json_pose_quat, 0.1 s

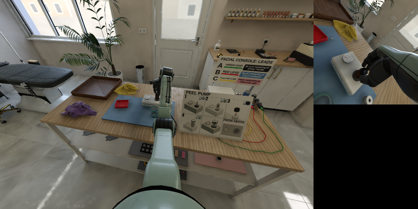R 875 31 142, 0 1 -100, 95 32 0, 30, tips 19 31 148, 32 80 150, 8 79 150, -14 51 68. Camera 114 3 691, 75 3 -66, 4 -100 0
{"arm": {"position": [0.875, 0.031, 0.142], "rotation": [0.002, -0.582, -0.813, -0.004], "gripper": 0.030, "thumb": [0.019, 0.031, 0.148], "index": [0.032, 0.080, 0.150], "middle": [0.008, 0.079, 0.150], "ring": [-0.014, 0.051, 0.068]}}

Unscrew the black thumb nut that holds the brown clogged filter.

{"arm": {"position": [0.876, 0.032, 0.142], "rotation": [0.000, -0.703, -0.711, 0.001], "thumb": [0.020, 0.032, 0.148], "index": [0.031, 0.081, 0.150], "ring": [-0.014, 0.048, 0.077]}}
